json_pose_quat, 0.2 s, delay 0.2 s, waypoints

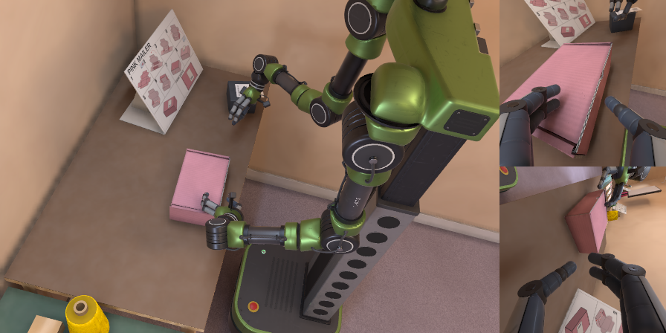R 404 -308 117, 35 84 -41, 16 38 91, 17, tips 0 -18 146, 12 16 146, -12 16 146. L 384 43 91, 44 -76 -48, -90 -36 -26, 65, tips 0 42 145, 12 -41 147, -12 -41 146. Base. Camera 303 877 1372, 0 -62 -79, -97 -19 14
{"right": {"position": [0.404, -0.308, 0.117], "rotation": [0.105, 0.164, 0.825, 0.531], "gripper": 0.017, "thumb": [0.000, -0.018, 0.146], "index": [0.012, 0.016, 0.146], "middle": [-0.012, 0.016, 0.146]}, "left": {"position": [0.384, 0.043, 0.091], "rotation": [0.184, 0.672, -0.536, 0.476], "gripper": 0.065, "thumb": [0.000, 0.042, 0.145], "index": [0.012, -0.041, 0.147], "middle": [-0.012, -0.041, 0.146]}, "base": [0.000, 0.000, 0.000]}

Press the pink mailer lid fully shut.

{"right": {"position": [0.354, -0.410, 0.124], "rotation": [0.198, 0.308, 0.781, 0.506], "gripper": 0.016, "middle": [-0.012, 0.017, 0.146]}, "left": {"position": [0.384, 0.043, 0.090], "rotation": [0.186, 0.673, -0.536, 0.474], "gripper": 0.064, "middle": [-0.012, -0.037, 0.146]}}
